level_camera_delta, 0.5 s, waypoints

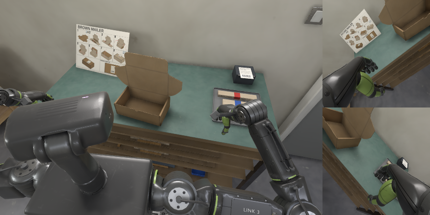R 242 597 448, 0 100 -1, -7 1 100, 60, tips 15 10 124, 21 84 126, 4 84 126, -12 85 122, -28 87 109. L -532 591 532, -1 100 1, -27 1 -96, 60, tips 15 -9 125, 21 -84 125, 4 -84 125, -13 -85 122, -27 -87 109. Base. Camera 1564, -1 73 68, 100 2 0

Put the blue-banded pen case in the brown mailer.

R500500501500500500501t500500500i500500500m500501500r500500500l500500500 L500500501500500500499t500500500i500500500m500500500r500500500l499500500 B563457551
